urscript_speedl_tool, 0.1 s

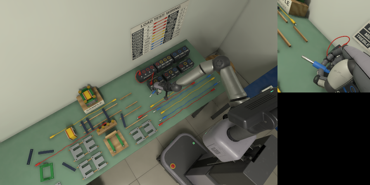R 120 1254 548, -27 95 -13, -76 -13 64, 2, tips 15 28 90, 16 47 91, 6 37 54, -8 36 48. Base. Camera 1329, 1 92 40, 100 -1 0

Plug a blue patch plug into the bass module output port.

speedl(in_tool([-0.020, 0.024, -0.081, -0.14, -0.58, -0.40]), a=5)
rq_move(255)
set_thumb([0.000, 0.000, 0.000])
set_index([0.000, 0.000, 0.000])
set_middle([0.000, 0.000, 0.000])
set_ring([0.000, 0.000, 0.000])
set_base([0.000, 0.000, 0.00])
